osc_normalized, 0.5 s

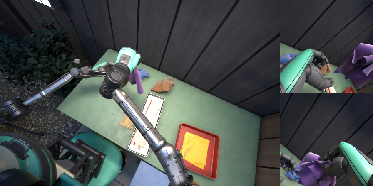R 538 -123 1129, 46 9 -89, 87 18 46, 0, tips 16 37 124, 23 51 126, 5 52 127, -13 47 122, -28 49 109. L 553 -43 968, -1 -100 -8, -100 1 0, 47, tips 15 -16 124, 21 -78 125, 4 -79 125, -13 -78 122, -27 -80 109. Base. Camera 238 -305 1560, 41 15 -90, 45 -89 5

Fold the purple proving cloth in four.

[0.000, 0.000, 0.000, 0.000, 0.000, 0.000, 1.00, 0.000, 0.000, 0.000, 0.000, 0.000, 0.000, 0.000, 0.000, 0.000, 0.000, 0.000, 0.000, 0.000, 0.000, 0.000, 0.049, -0.267, 0.027, -0.054, 0.008, 0.008, 0.10, -0.002, 0.004, 0.004, 0.000, 0.010, 0.000, 0.000, 0.019, 0.000, 0.000, 0.000, 0.000, 0.000, 0.000, 0.000, 0.000, 0.000, 0.000]
